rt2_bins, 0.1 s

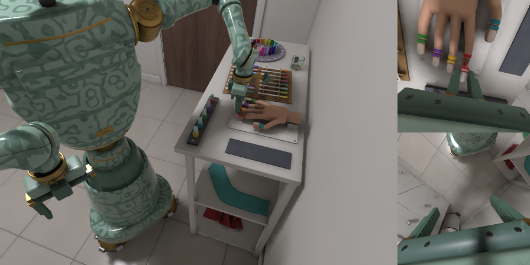R 380 -154 939, 0 0 -100, 0 100 0, 110. L 301 474 875, 0 1 -100, 58 -82 -1, 16. Base. Camera 800 -73 1486, -56 40 -72, 59 81 0

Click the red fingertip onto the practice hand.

0 128 128 128 128 128 128 0 130 129 125 128 128 128 236 128 128 128
